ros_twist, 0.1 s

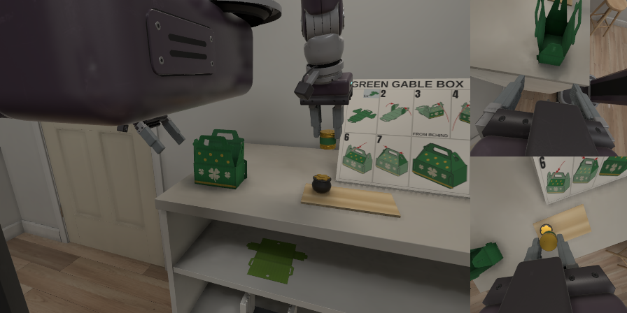R 416 -298 163, 31 -11 -94, -20 -98 5, 34. L 429 127 99, -1 -67 -74, -100 1 1, 94. Base. Camera -196 -304 290, 89 33 -30, 34 -94 -2

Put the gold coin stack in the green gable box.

right_twist: {linear: {x: 0.010, y: 0.163, z: 0.040}, angular: {x: 0.15, y: 0.28, z: 0.14}}
right_gripper: {position: 0.031}
left_twist: {linear: {x: 0.004, y: -0.002, z: -0.001}, angular: {x: 0.00, y: 0.00, z: 0.00}}
left_gripper: {position: 0.094}
cmd_vel: {linear: {x: 0.000, y: 0.000}, angular: {z: 0.00}}
